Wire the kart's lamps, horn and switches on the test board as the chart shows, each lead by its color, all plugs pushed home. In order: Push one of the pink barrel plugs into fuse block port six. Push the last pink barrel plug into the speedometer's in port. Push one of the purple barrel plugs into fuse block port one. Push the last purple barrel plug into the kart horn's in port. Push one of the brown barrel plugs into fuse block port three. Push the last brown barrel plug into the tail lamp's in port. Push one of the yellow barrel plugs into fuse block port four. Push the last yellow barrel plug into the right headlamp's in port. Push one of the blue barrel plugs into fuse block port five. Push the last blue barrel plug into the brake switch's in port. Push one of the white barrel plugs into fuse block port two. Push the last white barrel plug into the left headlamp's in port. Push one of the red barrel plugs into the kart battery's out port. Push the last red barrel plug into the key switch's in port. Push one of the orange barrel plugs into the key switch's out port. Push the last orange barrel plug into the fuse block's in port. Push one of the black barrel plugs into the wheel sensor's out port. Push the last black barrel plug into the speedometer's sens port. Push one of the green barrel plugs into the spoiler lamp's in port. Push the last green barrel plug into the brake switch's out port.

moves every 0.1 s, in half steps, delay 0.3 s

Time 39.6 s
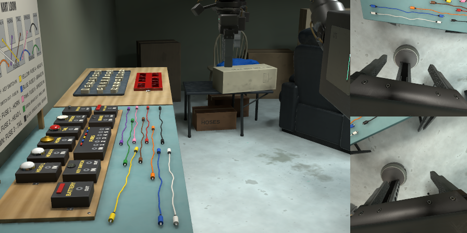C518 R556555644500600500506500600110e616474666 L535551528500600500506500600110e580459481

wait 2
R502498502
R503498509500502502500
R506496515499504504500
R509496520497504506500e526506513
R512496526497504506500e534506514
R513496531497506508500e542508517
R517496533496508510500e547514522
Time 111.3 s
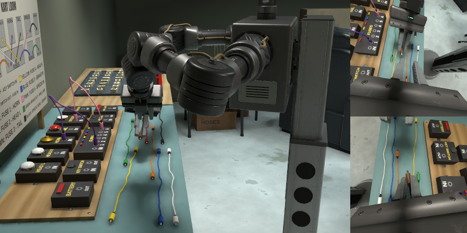C518 R470612558492575435409468474012e495544663 L477594541502577564600500496022e515549449

R506436525511466553500
R501442529513466553500
R497448530515466553500
R484468534519466554500
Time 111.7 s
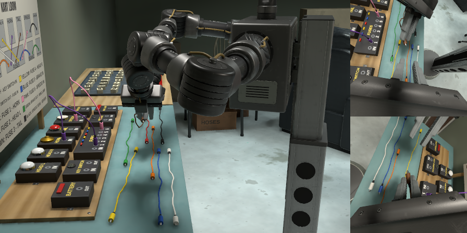C518 R471599563480574435435441453012e497530668 L477594541502577564600500496022e515549449

R472488536522468552500e512460510
R457508539524470551500e509476510
R449518540524470549500e505488509
R444524541526470549500e503494509
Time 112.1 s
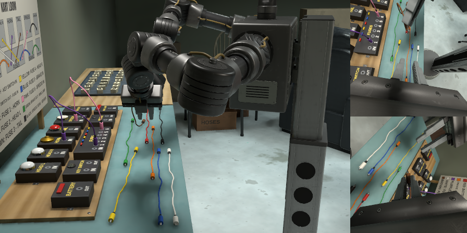C518 R470591569469572438472430434012e500520671 L477594541502577564600500496022e515549449

R442526543530470550500
R444526541532470548500
R446526542535470546500
R444526541537470547500
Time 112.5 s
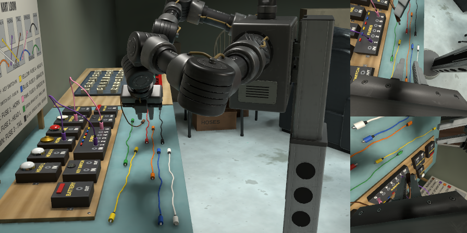C518 R460594577457570443508440421012e500518673 L477594541502577564600500496022e515549449

R443528539537472545500
R439532524536474540500e495504467
R434538505535478534500e489526460
R436546483528484525500e480560460
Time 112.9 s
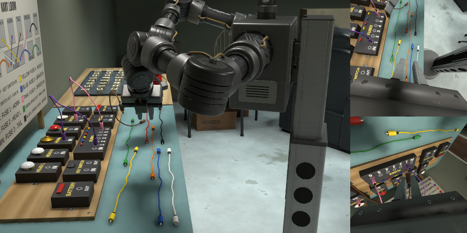C518 R450599585447568449540467414012e500518672 L477594541502577564600500496022e515549449

R442554472519488517500e477586470
R456556474511494510500e481586479
R471550481e486576486
R484538487e493554493
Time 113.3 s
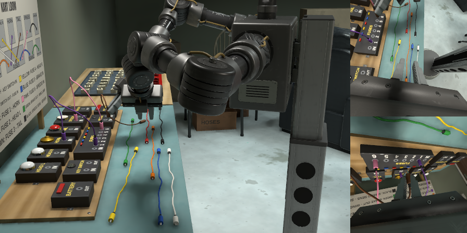C518 R437607585440566456556496417012e497528665 L477594541502577564600500496022e515549449

R493526493e496536497
Re498514498
hold
R500500500
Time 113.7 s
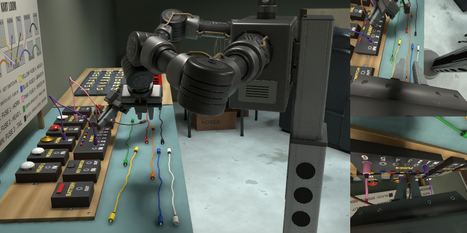C518 R431616582438566457557500418012e495539663 L477594541502577564600500496022e515549449

hold
hold
hold
hold
R500506498
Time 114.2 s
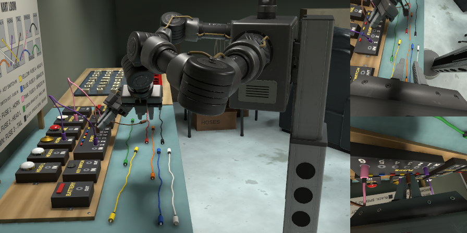C518 R431617582438566457557500418012e495540662 L477594541502577564600500496022e515549449

R500514498500498502500
R500520498
R500520500e497526504
R500518500e499530508
R502524500e497536508
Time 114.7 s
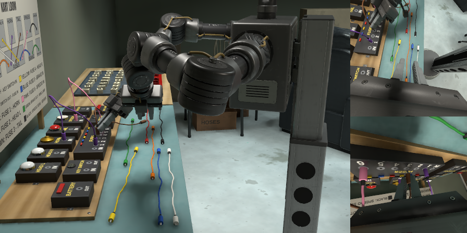C518 R431619581438565456558500419012e495541662 L477594541502577564600500496022e515549449

R502528500e497530504
R502532500
R500530500
hold
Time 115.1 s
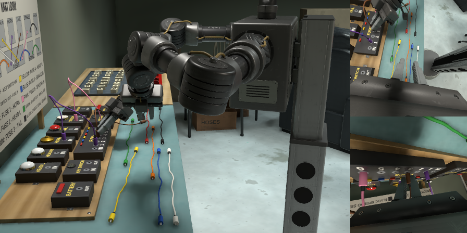C518 R431621581437564456558501418012e495546664 L477594541502577564600501496022e515549449

R500524500
hold
hold
R500512500
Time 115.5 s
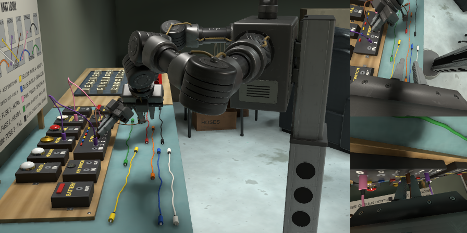C518 R431622581436563455558500418012e495548664 L477594541502577564600501496022e515549449

R500500500
R500498500
hold
hold
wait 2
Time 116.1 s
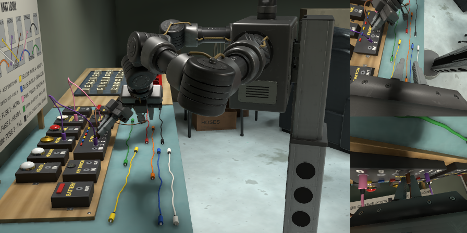C518 R431622581438565456558500419012e495546664 L476594541502577564600500496022e515549449

R500498500500500500510
R500498500500500500507
hold
R502500500
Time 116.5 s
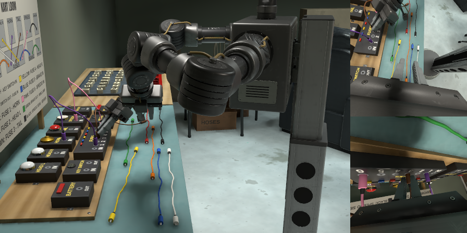C518 R431622581438565456558500419012e495546664 L477594541502577564600500496022e515549449

R504498503
R509492506
R520480514
R533466524498502498500
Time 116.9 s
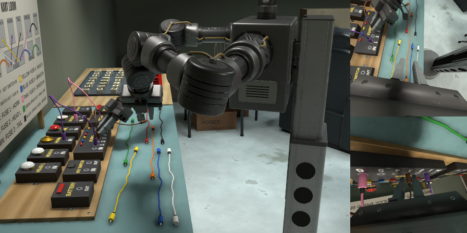C518 R431622581438565456558500419019e495546664 L477594541502577564600500496022e515549449

R545452534495504495504 L499500508
R556442544489508490500 L497502520500502500500
R560442551482514485500 L491506541500506500500
R557452560475520478500 L484510568500510500500
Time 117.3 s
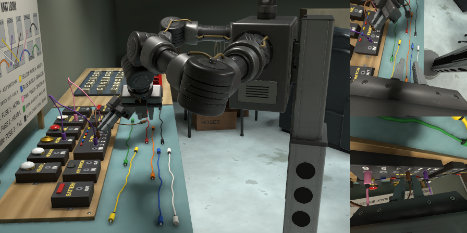C518 R436617584438566456557499418019e496541670 L477594541502577564600500496022e515549449

R550466565469526468500e522484589 L479514592500514500500e406436553
R545480570464530463500e527498594 L476516609500516500500e386442572
R541488572460532459500e531506594 L475516615500518500500e382452588
R541490572460534459500 L472516617502516500500e388454599
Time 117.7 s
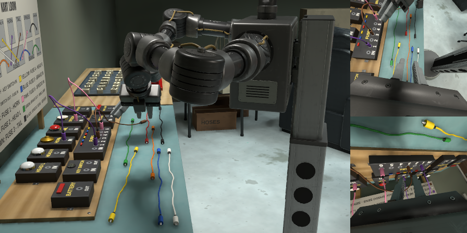C518 R447607594441566454548483414023e499535686 L475595550505577564600500491022e503539455

R539490571463534457500 L475516615502516500500e397466604
R539490571467536458500 L475516615502516500500e405478610
R539488571467536456500 L475516615502518500500e412488615
R539488569469536456500 L473516615502516502500e424492617
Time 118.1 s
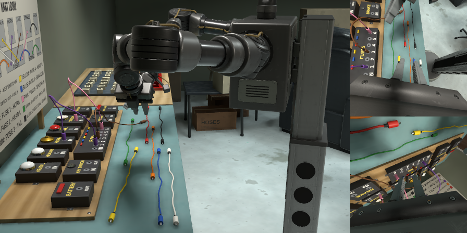C518 R455604607448568449520452415023e506537703 L470599571513577563598500480022e482530473

R539490571469536454500 L473516615500516502500e431496620
R539490571471536455500 L475516615500516502500e441500622
R539488571471536455500 L475516615500518500500e449504623
R539488571473536453500 L475518615502518500500e458508627
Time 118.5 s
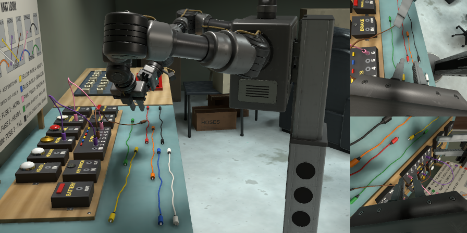C518 R463602621455570445484433428023e515538718 L465602593520577561595500469022e466528496

R539488569475536453500 L473516613502516500500
R539490569477538454500 L473518611500516500500
R539490571479538454500 L474520605500514500500
R539488571480538452500 L477530600500514500500
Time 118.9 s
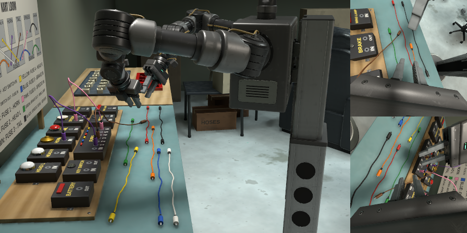C518 R470600635463572442447432449023e526538731 L460605616527577558591500458022e458529521

R539488571482538452500 L480542582502510502500
R539488569482538450500 L485550562502506502500
R539490569484540451500e559492534 L489548541
R539488569486540451500e559490532 L494536525500502500500
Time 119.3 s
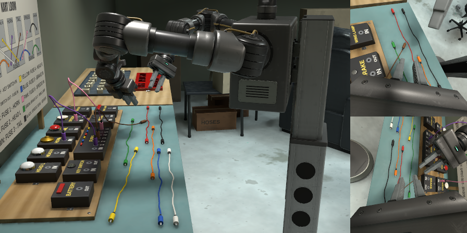C518 R478598649470574439418447476023e538538740 L456610636533577555586499449022e456535543

R537490569490538454500e554490527 L496522513
R536490565489536456500e549490520
R530492554492530462500e540492517
R520494536494522473500
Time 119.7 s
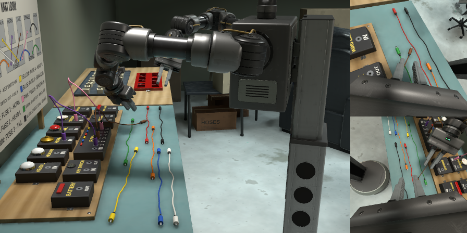C518 R485596660477575438404472502023e547537745 L454618643534577554585500447022e456539550

R511496518498512486500
R505498509
R502500502500500498500
hold
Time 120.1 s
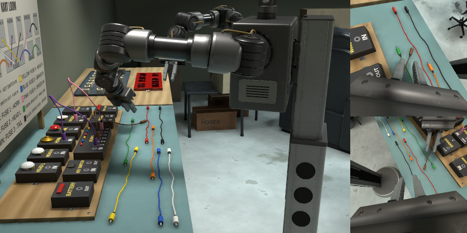C518 R491594672483576438403498524023e556536749 L454619644534577554585500447022e456540551

hold
hold
L507506507500502500500
L515514517502504500500
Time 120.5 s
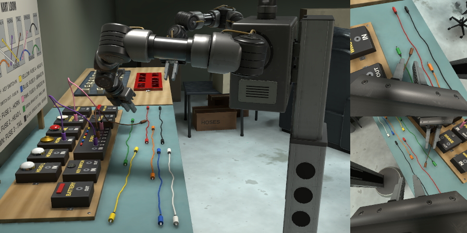C518 R491594672484577438403500525023e556535749 L454619644534577554585500447022e456540551

L529526533502510500500
L537534545500512500500
L541540547500514500500
L536542540500512500500
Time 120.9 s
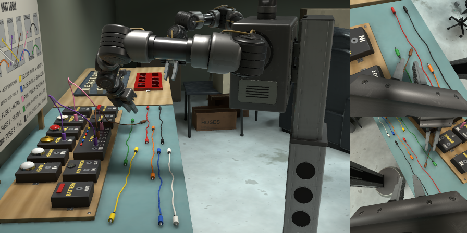C518 R491594672484577438403500525023e556535749 L456622647536576554583500444022e456542554

L524542526e510522538
L513542516e508522528
L505534507e504520515
L504524503
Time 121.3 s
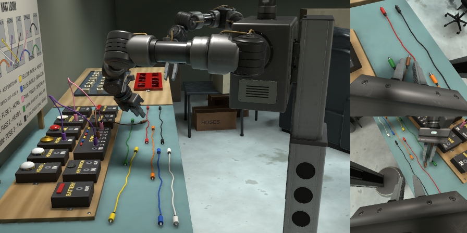C518 R491594672484577438403500525023e556535749 L463630655540576550578500438022e458548564

hold
L500504500
hold
L500500500500502500477
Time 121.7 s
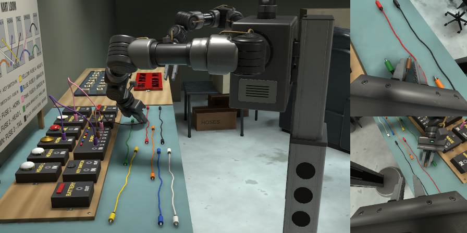C518 R491594672484577438403500525023e556535749 L464635656540576551578500438022e459551566

hold
hold
hold
hold
hold
